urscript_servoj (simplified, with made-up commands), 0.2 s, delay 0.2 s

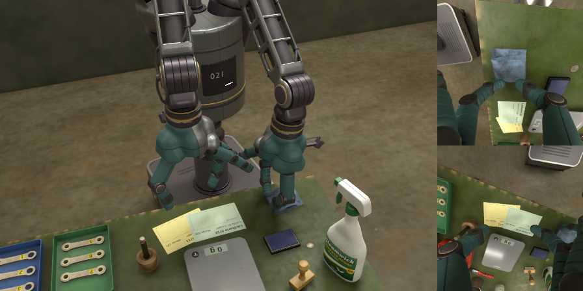R joints -11 46 -34 90 4 44 -115, 732 -366 131, 0 -2 -100, -15 99 -2, 109, tips 0 -70 232, 37 164 206, 0 67 235, -37 164 206. L joints -40 78 -42 68 39 54 170, 776 -140 36, -4 -13 -99, 99 -14 -2, 26, tips 0 29 232, 37 -164 207, 0 -26 234, -37 -164 207. Torso joints 223. Camera 1539 -636 966, -71 31 -63, 44 89 -5
right: servoj([-0.1861, 0.8079, -0.5895, 1.5631, 0.0718, 0.7728, -2.0014])
right: rq_move(117)
right: set_thumb([0.000, -0.070, 0.232])
right: set_index([0.037, 0.164, 0.206])
right: set_middle([0.000, 0.067, 0.235])
right: set_ring([-0.037, 0.164, 0.206])
left: servoj([-0.6938, 1.3598, -0.7354, 1.1926, 0.6861, 0.9377, 2.9747])
left: rq_move(222)
left: set_thumb([0.000, 0.029, 0.232])
left: set_index([0.037, -0.164, 0.207])
left: set_middle([0.000, -0.026, 0.234])
left: set_ring([-0.037, -0.164, 0.207])
set_torso([0.223])

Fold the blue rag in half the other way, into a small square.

right: set_thumb([0.000, -0.071, 0.232])
left: servoj([-0.6824, 1.3499, -0.7360, 1.2052, 0.6837, 0.9329, 2.9570])
left: rq_move(221)
left: set_index([0.037, -0.165, 0.207])
